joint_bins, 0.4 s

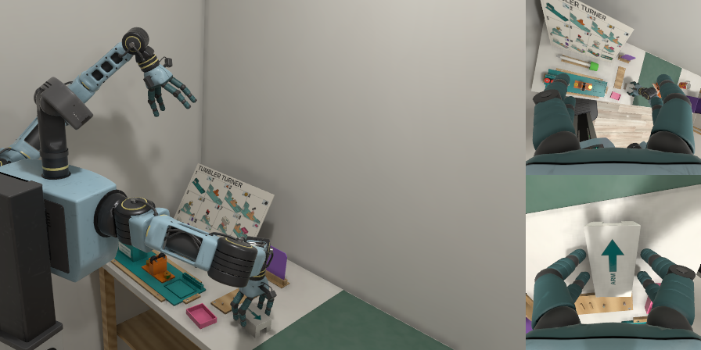R joints 96 98 -121 115 78 -68 -135, 332 -443 818, -1 0 -100, -90 43 1, 72, tips 19 -44 131, 19 44 131, -19 44 131, -19 -44 131. L joints 127 1 -61 55 -83 104 -24, 455 -69 1367, 35 -35 -87, -7 -93 35, 112, tips 19 66 131, 19 -66 131, -19 -66 131, -19 66 131. Torso joints 687. Base. Camera -724 -929 1697, 85 39 -35, 44 -90 7

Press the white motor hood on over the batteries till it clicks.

128 128 128 128 128 128 128 137 128 135 128 128 121 128 128 122 128 128 135 128 128 128 128 128 128 128 128 255 128 128 128 128 128 128 128 128 128 128 128 128 128 128 128 128
